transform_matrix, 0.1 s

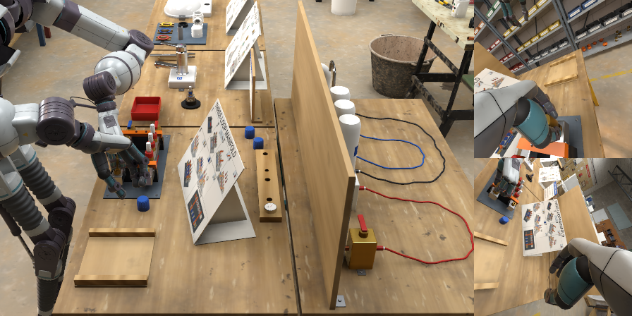R 489 -582 336, 38 -30 -88, 58 82 -3, 36, tips 21 30 153, 30 86 155, 5 87 155. L 357 -153 113, 1 1 -100, -46 89 0, 21, tips 23 -37 153, 30 -76 154, 5 -81 154. Base. Camera 732 -1712 1185, 2 83 -56, 100 -2 1
right matrix: -0.727 0.575 0.376 0.489 0.494 0.818 -0.296 -0.582 -0.478 -0.030 -0.878 0.336; gripper: 0.036; thumb: 0.021 0.030 0.153; index: 0.030 0.086 0.155; middle: 0.005 0.087 0.155
left matrix: -0.888 -0.460 0.013 0.357 -0.460 0.888 0.009 -0.153 -0.016 0.002 -1.000 0.113; gripper: 0.021; thumb: 0.023 -0.037 0.153; index: 0.030 -0.076 0.154; middle: 0.005 -0.081 0.154
base: 0.000 0.000 0.000

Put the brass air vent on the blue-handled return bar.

right matrix: -0.727 0.575 0.375 0.490 0.493 0.818 -0.297 -0.582 -0.477 -0.031 -0.878 0.336; middle: 0.005 0.086 0.155
left matrix: -0.998 -0.068 0.003 0.358 -0.068 0.998 0.003 -0.150 -0.004 0.003 -1.000 0.113; gripper: 0.006; thumb: 0.023 -0.048 0.150; index: 0.029 -0.068 0.152; middle: 0.006 -0.079 0.153
